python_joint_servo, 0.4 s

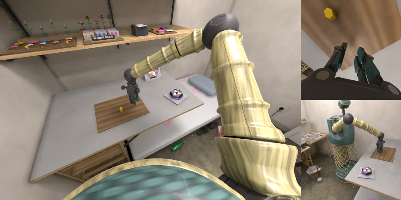R joints 119 17 48 101 -65 -56 10, 724 8 86, 1 0 -100, 83 -56 0, 32. Torso joints 582. Base. Head -10 44. Camera 131 -15 654, 71 -13 -70, -18 -98 0
arm.servo_j([2.076, 0.300, 0.839, 1.767, -1.127, -0.972, 0.170])
arm.gripper.move(0.032)
torso.move(0.582)
base.move(0.000, 0.000, 0.000)
head.move(-0.180, 0.770)

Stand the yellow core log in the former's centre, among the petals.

arm.servo_j([2.059, 0.160, 0.888, 1.720, -1.092, -0.964, 0.285])
